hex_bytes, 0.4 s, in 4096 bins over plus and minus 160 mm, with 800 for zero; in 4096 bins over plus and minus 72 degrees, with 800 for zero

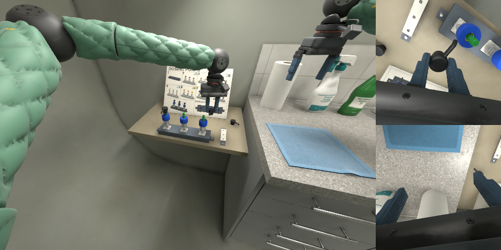R 437 126 486, 0 100 0, -100 0 -8, 110. L 112 289 533, 0 100 1, -100 0 -5, 28. Camera 428, 0 58 81, 100 0 0

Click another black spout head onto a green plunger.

7FF8028008008008000009BB9D268080280C78FD3E
